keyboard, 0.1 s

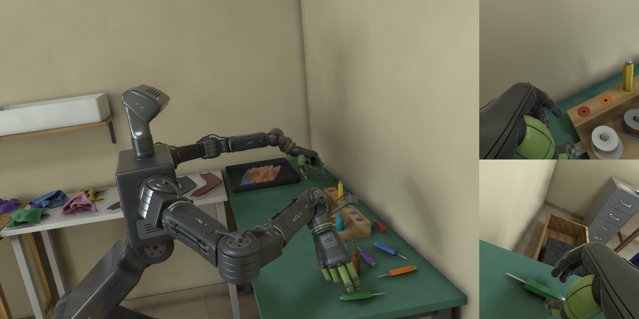R 204 613 873, 26 96 -5, 1 -6 -100, 30, tips 15 24 125, 24 69 126, 6 70 125, -10 40 66, -22 39 60. L 234 559 1531, 18 92 -34, -98 18 -5, 25, tips 15 -19 124, 15 -75 125, 6 -43 74, -10 -40 66, -21 -39 60. Base. Camera 663, -4 29 96, 99 12 0

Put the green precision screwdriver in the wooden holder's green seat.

R> f2 s1 L> x1
